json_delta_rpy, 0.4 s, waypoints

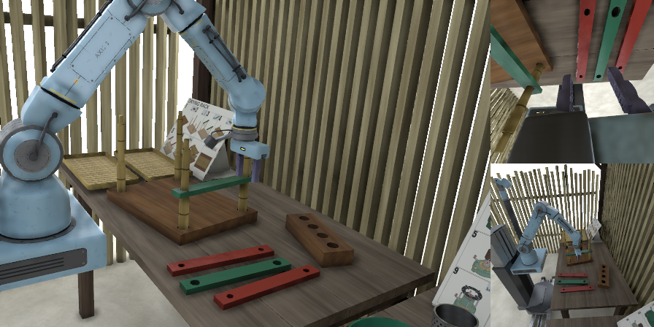R 538 -83 969, 0 0 -100, 13 -99 0, 48. Base. Camera -93 -967 1308, 56 78 -28, 82 -57 8

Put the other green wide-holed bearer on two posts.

{"arm": {"position": {"x": -25.1, "y": -82.3, "z": -140.2}, "rotation": {"roll": -0.4, "pitch": 0.2, "yaw": -0.9}}, "base": {"forward": 0.0, "left": -0.2, "turn_left": 0.0}}
